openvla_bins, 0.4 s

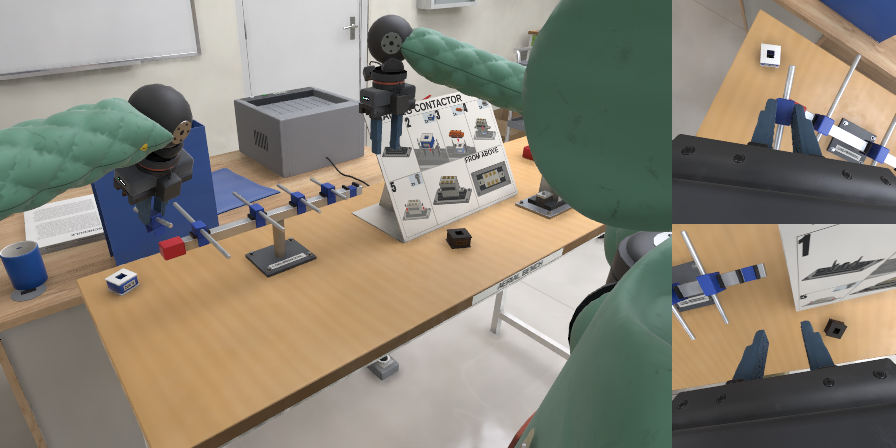R 104 -164 1023, 1 88 48, 81 -29 52, 40. L -312 -20 830, -32 62 71, 62 -43 65, 19. Base. Camera 560, -2 -88 -47

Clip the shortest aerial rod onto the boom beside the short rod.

195 115 151 128 128 128 92 189 103 167 127 137 135 0 128 128 128
